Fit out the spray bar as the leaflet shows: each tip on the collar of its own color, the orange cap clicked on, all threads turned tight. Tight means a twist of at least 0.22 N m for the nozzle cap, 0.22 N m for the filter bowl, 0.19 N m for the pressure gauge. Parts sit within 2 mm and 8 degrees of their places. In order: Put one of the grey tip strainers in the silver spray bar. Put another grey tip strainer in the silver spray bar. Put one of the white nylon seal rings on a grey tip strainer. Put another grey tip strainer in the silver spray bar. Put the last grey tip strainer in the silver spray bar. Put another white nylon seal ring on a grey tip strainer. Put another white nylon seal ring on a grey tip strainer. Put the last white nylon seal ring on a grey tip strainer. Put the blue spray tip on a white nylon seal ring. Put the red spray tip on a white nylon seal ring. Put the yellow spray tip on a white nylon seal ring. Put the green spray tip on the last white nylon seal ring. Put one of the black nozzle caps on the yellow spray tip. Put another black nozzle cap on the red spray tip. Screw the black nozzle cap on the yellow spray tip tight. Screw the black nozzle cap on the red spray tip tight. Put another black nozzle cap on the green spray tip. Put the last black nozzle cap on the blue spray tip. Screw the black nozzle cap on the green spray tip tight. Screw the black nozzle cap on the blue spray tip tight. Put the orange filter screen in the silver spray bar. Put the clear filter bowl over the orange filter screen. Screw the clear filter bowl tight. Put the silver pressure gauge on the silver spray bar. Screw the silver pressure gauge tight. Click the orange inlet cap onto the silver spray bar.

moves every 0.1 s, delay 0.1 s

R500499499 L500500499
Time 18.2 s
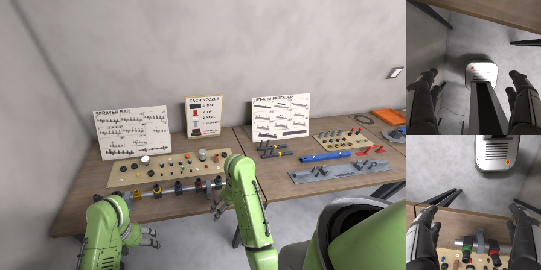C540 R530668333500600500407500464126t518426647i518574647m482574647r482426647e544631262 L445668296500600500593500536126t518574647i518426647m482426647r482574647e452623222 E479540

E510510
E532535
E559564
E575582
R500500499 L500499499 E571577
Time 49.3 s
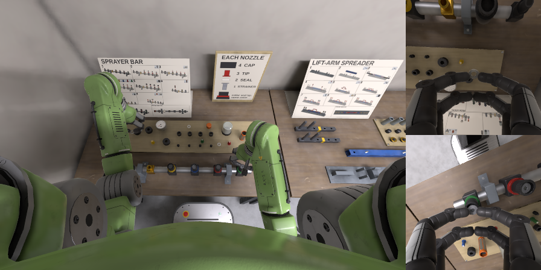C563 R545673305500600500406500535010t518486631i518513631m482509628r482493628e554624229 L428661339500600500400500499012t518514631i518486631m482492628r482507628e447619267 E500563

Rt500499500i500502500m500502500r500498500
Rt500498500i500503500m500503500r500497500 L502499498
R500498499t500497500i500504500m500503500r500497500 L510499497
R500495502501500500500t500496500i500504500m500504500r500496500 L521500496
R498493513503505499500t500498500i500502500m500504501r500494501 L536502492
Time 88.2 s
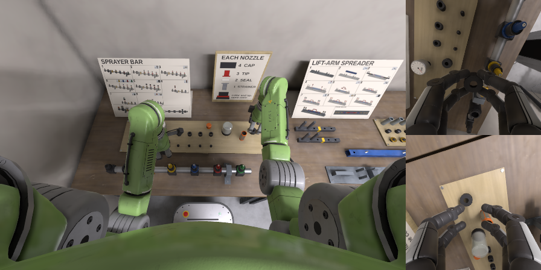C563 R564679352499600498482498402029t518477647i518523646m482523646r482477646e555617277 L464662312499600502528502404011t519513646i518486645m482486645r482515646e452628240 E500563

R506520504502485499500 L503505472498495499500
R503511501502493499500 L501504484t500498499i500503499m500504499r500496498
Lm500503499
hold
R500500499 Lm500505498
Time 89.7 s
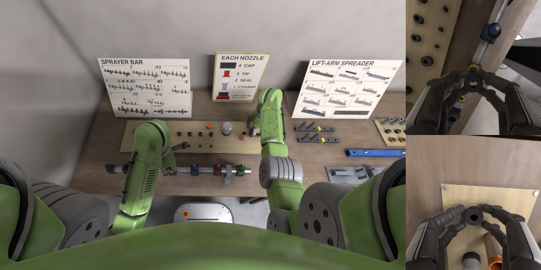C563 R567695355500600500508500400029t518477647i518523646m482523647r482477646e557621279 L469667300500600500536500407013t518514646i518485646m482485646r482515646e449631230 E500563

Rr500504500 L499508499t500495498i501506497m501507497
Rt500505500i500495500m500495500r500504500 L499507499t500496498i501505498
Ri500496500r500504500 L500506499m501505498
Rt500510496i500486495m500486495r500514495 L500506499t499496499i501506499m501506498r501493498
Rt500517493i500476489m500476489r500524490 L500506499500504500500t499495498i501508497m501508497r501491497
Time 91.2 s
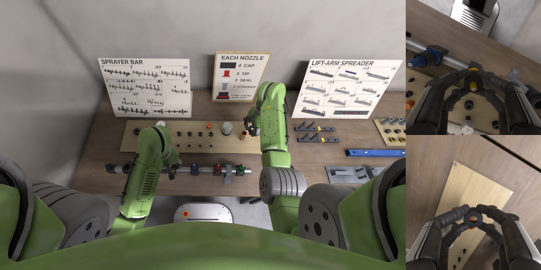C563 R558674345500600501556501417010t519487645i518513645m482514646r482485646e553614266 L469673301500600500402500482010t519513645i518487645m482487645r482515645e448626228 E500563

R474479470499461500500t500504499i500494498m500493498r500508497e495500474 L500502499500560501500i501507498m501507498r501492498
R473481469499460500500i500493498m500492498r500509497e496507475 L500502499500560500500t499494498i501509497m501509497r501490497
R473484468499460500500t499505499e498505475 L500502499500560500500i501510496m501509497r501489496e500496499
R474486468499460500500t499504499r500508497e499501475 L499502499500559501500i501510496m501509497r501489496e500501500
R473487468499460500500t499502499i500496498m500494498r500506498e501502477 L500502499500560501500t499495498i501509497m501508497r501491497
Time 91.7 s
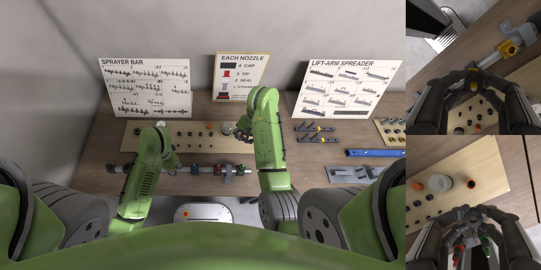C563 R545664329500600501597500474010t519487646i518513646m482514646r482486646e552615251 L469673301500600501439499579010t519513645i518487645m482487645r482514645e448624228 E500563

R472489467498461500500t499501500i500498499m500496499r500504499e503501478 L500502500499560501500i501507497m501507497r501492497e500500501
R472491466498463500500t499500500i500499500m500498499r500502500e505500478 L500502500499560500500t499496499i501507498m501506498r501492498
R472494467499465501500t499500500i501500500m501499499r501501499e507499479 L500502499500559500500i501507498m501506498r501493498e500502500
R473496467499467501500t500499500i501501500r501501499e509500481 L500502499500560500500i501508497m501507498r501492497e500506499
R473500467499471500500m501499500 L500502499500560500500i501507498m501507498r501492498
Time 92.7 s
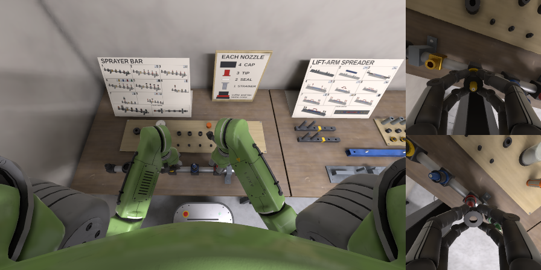C563 R521661300500600501572499569011t519486646i518514646m482514646r482485646e559616235 L469672301500600501600500505011t519513646i518486646m482486645r482515646e448618227 E500563

Rt500504499i501494498m501493498r501507498 L500502499499513500500t500502500i500498500m500498500r500502500
Rt500505499i501493498r501508498 Lt500503500i500498500m500497500r500502500
Rm501492497r501508497 Lt500507500i500494500m500494500r500506500
Rt500504498i501494498m501493497r501507497 Lt499509501i500493501m500492501r500507501
Rt499502499i501496499m501495498r501505498 Li500493501m500494501r500505501
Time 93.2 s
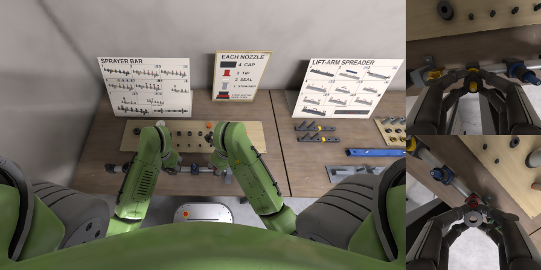C563 R520663299500600500571500570010t519487646i518513646m482514646r482486646e559617235 L469673301500600500599500485021t519518646i518481646m482482645r482519646e448618227 E500563

Rt499500499i501499499m501498499r501502499 L500500500501497500500t499503501i500497501
R498501502t499500500i501500500m501499500r501501500 L500500500501478500500
R496502504i501499499m501498499r501502499 L500499500500458500500
R496504504t500504499i501495498m501494498r501506498 L500499499500448500500
R497506503t500505498i501493497m501492497r501508497 L500500500500446500500
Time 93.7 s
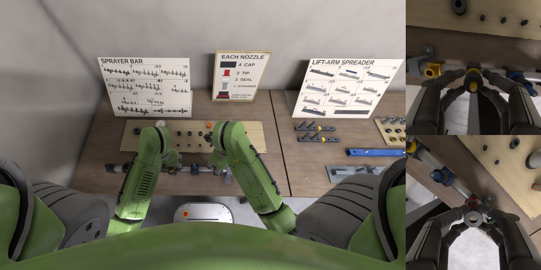C563 R519663300500600500571500570012t518486646i518514646m482514646r482485646e558617236 L469672301499600500597500526030t518523647i518477647m482477646r482522647e448620227 E500563

R498509501i501493498m501492497r501508497 L500500500500446500500
R499511500m501493498 L500500499500446500500
R500510499i501495499m501494498r501507498 L500500499500446500500
R500507499t499503499i501495498m501494498r501506498 L500499500500446500500
R501506500i501495498m501494498r501506498 L500499500500446500500
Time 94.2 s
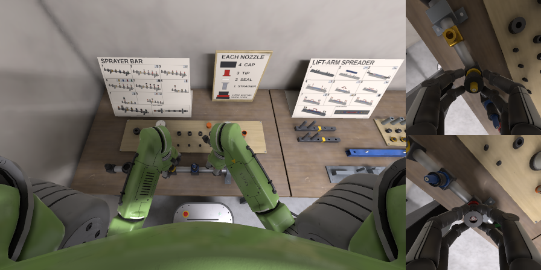C563 R518668301500600500571500570011t519487645i518514646m482514646r482486645e558620236 L469672301499600500530500595030t518523647i518477647m482477646r482522647e448626228 E500563

R501507500t500502499i501495498m501495498r501505498 L500500500500446500500
R500507499i501496499r501505499 L500500500500446500500
R500507499500503500500i501497499m501495499r501504499 L500500499500446500500
R500504500500523500500i501496498m501495498r501505498 L501500499500446500500
R500502500500545500500t499503499i501495498m501494498r501506498 L501500500500446500500
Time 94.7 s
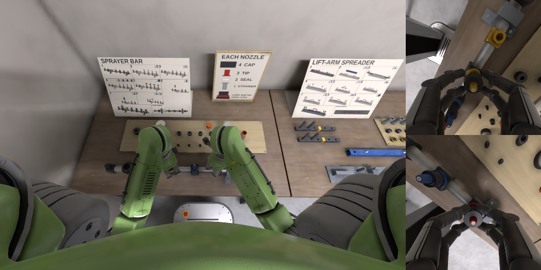C563 R519672301500600500575500566011t519486645i518513646m482514646r482485646e558622236 L469672301500600500436500577030t518523647i518477647m482477646r482522647e449631229 E500563

R500502500500556500500i501495499m501494498r501507498 L500499500500446500500
R500501500500558500500t499505499i501493498m501492497r501508497 L499499500500446500500e500503500
R500501500500559500500i501493498m501492497r501508497 L500500500500446500500e500498499
R500502500500559500500i501493497m501492497r501508497 L500500500500446500500
R500502500500558500500t500503499i501495498m501494498r501506498 L500500500501446500500e500500500
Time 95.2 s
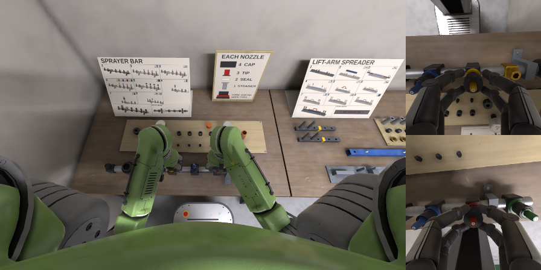C563 R519671301500600500596500471010t518487646i518513646m482514645r482486645e558627237 L469672301499600500401499487030t518523647i518477647m482477646r482522647e449632230 E500563

R500501500499558500500t500502499i501497499m501496499r501504499 L500500500501446500500t500497500i500503500m500502500r500497500
R500501500499559500500t500501500i501499500m501497500r501502500 L500500500500446499500t500495500i500505500m500504500r500495500e500498499
R500502500500559500500t499500500i501499500m501498500r501501500 L500499500500450499500t500495500i500505500r500495500
R500502500500558500500i501499500m501498500r501501500e499504502 L500500500500469500500t500495500i500505500m500504500r500495500
R500502499499558500500i501499500m501498499r501500500 L500500500500488500500i500504500m500504500
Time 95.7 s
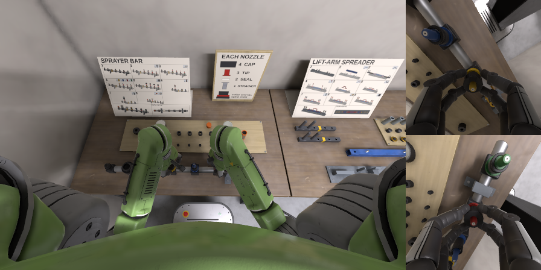C563 R519671301500600501521501402012t518486646i518514646m482515646r482486646e557631238 L469672301500600500452500412021t518518647i518481647m482480646r482518647e449632230 E500563

R500502499499558500500t500499500i501500500m501499499r501500500e499502502 L500500500500498500500t500497499i500504499m500503499r500496499
R500502500499559500500m501499500e500501501 L500500500500504500500t500492496i500512495m500511496r500488495
R500502500500558500500t500501500i501500500m501498500e500499500 L500500500500523500500t501500500i500501500m500502500r500499500e499492497
R500502500500558499500t500504499i501496499m501494499r501504499 L500499500500543500500t500501501m500499501r500499500
R500501500499559500500t500505498i501494498m501492497r501506498 L500499500500552500500t500498500i500505499m500504499r500493498
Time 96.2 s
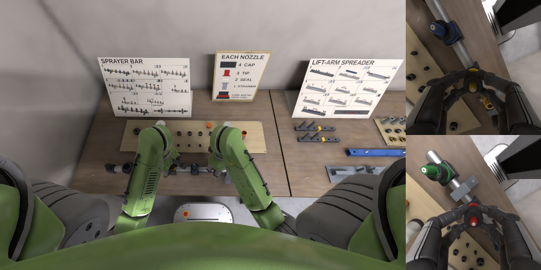C563 R519672301500600500432500426013t518485646i518514646m482515646r482485646e557633238 L469673301499600500444500417012t518514645i518485646m482484645r482515646e449632230 E500563

R500501500499559500500i501495499m501494498r501506498 L500500500500554500500t500492497i500512495m500511496r500487495
R500502500500558500500t500502499i501497499m501496498r501504498 L500500500500554500500
R500501500500558500500i501498500m501498499r501503499 L500500499500554500500t500496498i500508497m500506498r500492497
R500501500500558500500m501498499r501503499 L500500499500554500500t499499499i500505498m500503499r500495498
R500501500500558500500t499504499i501496499m501495499r501505499 L500500499500554500500t499500500i500503499m500501499r500497499
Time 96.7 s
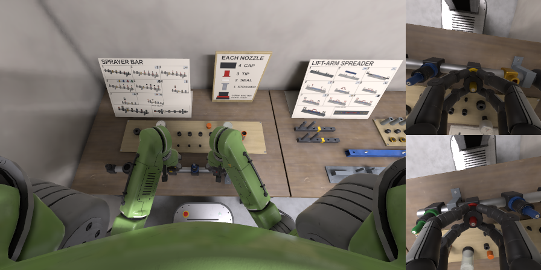C563 R518673301500600500406500534012t519486646i518514646m482514646r482485645e556638239 L469673301500600500401500511011t519513645i518486646m482486646r482514646e449627228 E500563

R500501500500559500500i501495498m501494498r501506498 L500500499500554501500i500502500r500497499
R500501500499558500500i501496499m501495499r501505499 L500500499500554501500t500498499i500504499m500503499r500495498
R500501499499558500500t500501500i500499500m500499500r500502500 L500500499500554500500t500496499i500506498m500504499r500493498e500496499
R500501499500555500500t501500500i500501501m500501500r500499500 L500500499499554500500
R500501499500535500500t500498500i500502500m500502500 L500500499500554500500e500501500
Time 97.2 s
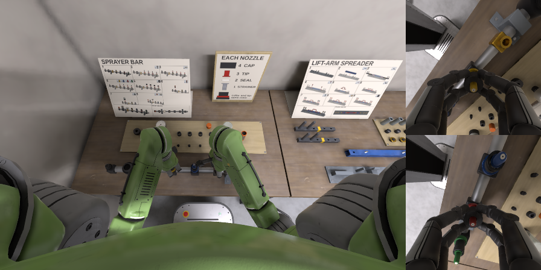C563 R518673301500600500484500599012t519485646i518513646m482514646r482485646e556639240 L469673301500600500455500589012t519514646i518486646m482486645r482515646e448624228 E500563

Rt500498500i500503500m500503500r500498500 L500500499500554500500t500497499i500505498r500494498
R500501499t500497500i500504500m500503500r500497500 L500500499500554500500t500499500i500503499m500501500r500495499e500502500
Rt500494500i500508501m500506500r500494500 L500500499500554501500i500502499m501500500r500497499
Ri500509501m500507501r500492501 L500500499500555501500t499500500i500501500m500499500r500498499e500501500
Ri500506501r500495501 L500500499500555500500i500501500m500499500e500503500
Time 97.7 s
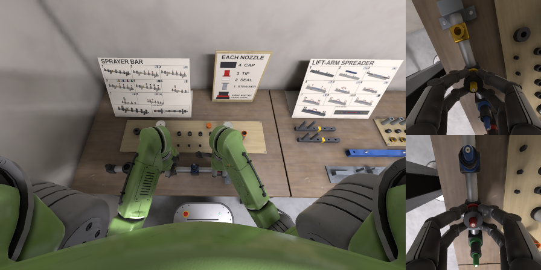C563 R519673301500600500505500600023t519480646i518519646m482519646r482480646e556638240 L469673301499600500551500586012t519514646i518485646m482485646r482515646e448624228 E500563

Rt500498500 L500500499500554500500t499500500i501500500m500498501r500498500
Rm500501500 L500500499500554500500r500499500e500500500
Rr500501500 L500500499499554500500m500501500
L500500499499551500500t500501500i500500499m500501500r500500499e500501501
L500500499500532500500i500499500m500500499r500501500
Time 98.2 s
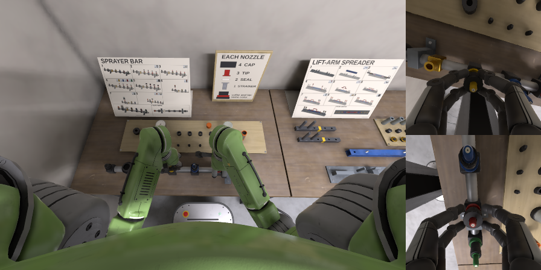C563 R518672301500600500505500600030t519477646i518523647m482523647r482477647e556638240 L469672301500600500599500513014t518514646i518484646m482483646r482515647e448623228 E500563

L500500499501512500500t500503500i500498500m500498499r500502500
Lt500503500i500497500m500497499r500503500
Lt500507500i500494500m500493500r500506500
Lt500507500i500493500m500494501
Lt500505500i500495500m500497501
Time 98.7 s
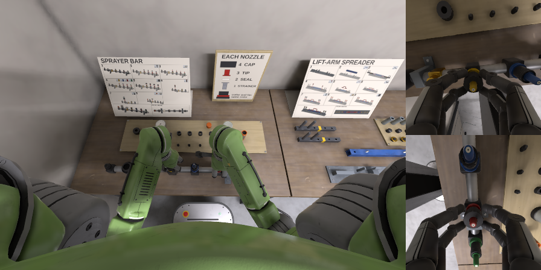C563 R519672301500600500505500600030t519477646i518523647m482523646r482477647e556638240 L469672301500600501599500484024t519520646i518480646m482480646r482520646e448623227 E500563

R500500500500490500500e501495498 L500500500500490500500i500498500m500499501r500502500e500501500
R500500500500468500500 L500500500500469500500
R500500499500450500500 L500499500500452500500
R500500499500443500500 L500500499500446500500
R500499500500443500500 L500500499500446500500
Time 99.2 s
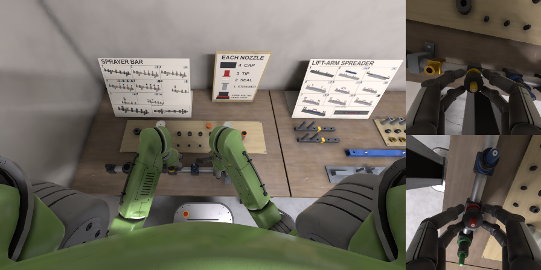C563 R518673301500600500454500589030t519477646i518523647m482523646r482477647e557635239 L469673301500600500594500534030t519523646i518477646m482477647r482523647e449627228 E500563

R500499500500443500500 L501500499500447500500
R500499499500442501500 L500500500500446500500
R500500499500442501500 L500500500500446500500
R501500499500443500500 L500499500500446500500
R501499500501443500500 L501499499500446500500
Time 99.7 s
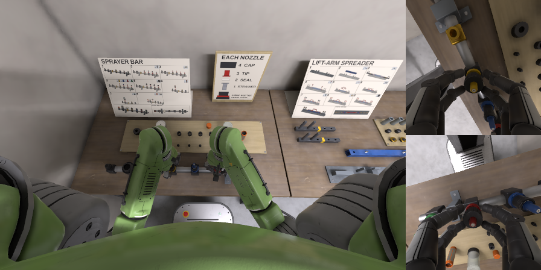C563 R518673301500600499400500503030t519477646i518523647m482523646r482477647e557631238 L469673301500600500523500597030t519523646i518477646m482477647r482523647e449631229 E500563

R500499500501443500500 L501500499500446500500
R500499500500443500500 L500500500500446500500
R500500499500443500500 L500500500500446500500
R500500499500443500500 L500500500500446500500
R500500499500443500500 L500500499500446500500
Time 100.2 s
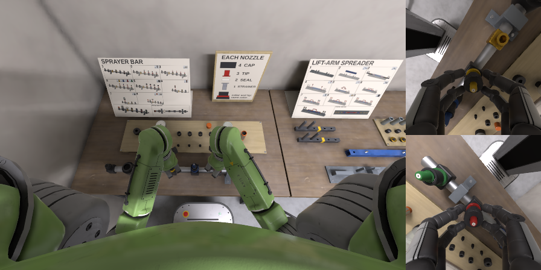C563 R519673301500600500440500420030t519477646i518523647m482523646r482477647e558627237 L469673301500600500437500578030t519523646i518477646m482477647r482523647e449635230 E500563

R500499500500443500500 L500500499500446500500
R500499500501443500500e502486497 L500500500500446500500
R500499499501442501500 L500500500500446500500
R500499499500442501500t500504500i500494500m500495500r500505500e501496498 L500500499500446500500
R500500499500443500500e500504500 L500500499501447500500
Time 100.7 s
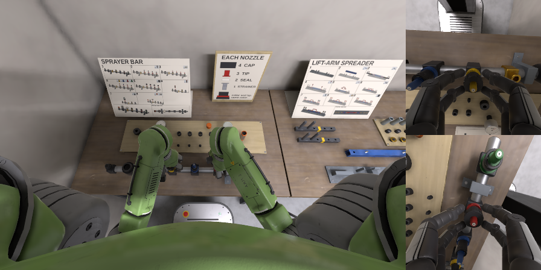C563 R519673301500600500550500414030t519477646i518523647m482523646r482477647e559621236 L469673301500600500402500479030t519523646i518477646m482477647r482523647e450639232 E500563

R500499500501454500500t500504500r500505500 L500500499501447500500t500496500i500504500m500505500r500495500
R501500500500476500500t500504500i500496500m500496500r500504500 L500500500500446500500t500490500i500510500
R500499500500493500500t500506498i500491497m500491497r500509497 L500499500500456499500m500505500r500495500
Rt500501500i500498500m500499500r500501500 L500499500500477499500t500495500i500504500m500505500r500495500
R500500499500511500500t500504499i500492498m500493498r500507498 L500500499500493500500t499500500m500505500r500495500
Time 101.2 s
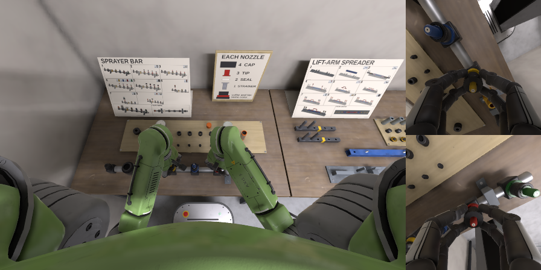C563 R518672301500600500587500451014t519485645i518515646m482516646r482485646e559621236 L469673301500600500454500411015t519515647i518484647m482482647r482518647e450638232 E500563

R500500500500533500500t500508497i500485494m500486494r500515494 Lt500497499i500505499m500505499r500496499
R500500500500550500500t499512495i500481491m500481492r500519492 L500500500500511500500t500488495i500517493m500516493r500485493
R500500500500557500500t499508497i500487494m500487495r500513495 L500500500500532500500t500483492i500525488m500524488r500477488
R499499500500558500500t499506498 L500500499500547500500t500486494i500521490m500521490r500480490
R499499500500558500500t500504498i500490496m500490496r500510496 L500499499500553500500m500519492r500481492
